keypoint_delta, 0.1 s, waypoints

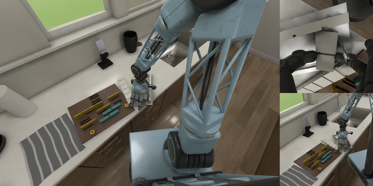R 4 720 459, 0 100 0, -37 0 -93, 38, tips 0 -33 158, 30 97 176, 0 28 160, -30 98 176. Camera 1677, 0 83 56, 100 0 0

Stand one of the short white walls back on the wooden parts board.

R496494506497499486508499513t500505498i500500500m500495498r500500500
